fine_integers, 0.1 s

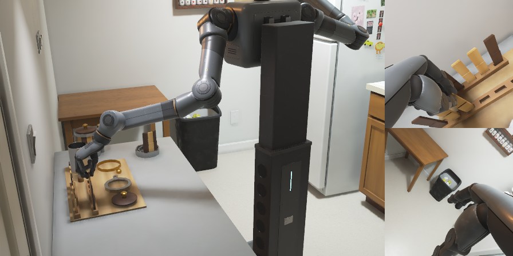R 374 -477 1343, 0 0 -100, 100 0 0, 96, tips 17 -13 122, 29 106 123, 6 107 125, -18 107 121. L 84 754 944, 0 0 -100, -17 -98 0, 0, tips 17 -39 124, 24 -55 125, 6 -55 125, -13 -40 59. Base. Camera -1295 1072 1603, 82 -45 -34, -49 -87 -3
37372,-47725,134261,-22212,-22213,3,9600,1683,-1269,12194,2906,10596,12350,560,10699,12462,-1797,10678,12108,8418,75382,94353,31250,-2732,-68,0,1671,-3864,12355,2422,-5534,12489,560,-5475,12469,-1327,-4040,5942,0,0,0

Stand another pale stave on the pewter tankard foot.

37366,-47742,134260,-22207,-22208,3,9600,1682,-1267,12195,2905,10594,12350,560,10697,12462,-1797,10677,12109,8936,75125,96883,31228,-3486,-37,0,1869,-5419,11802,2325,-4762,12187,560,-4785,12153,-1324,-4090,5858,5,0,-4
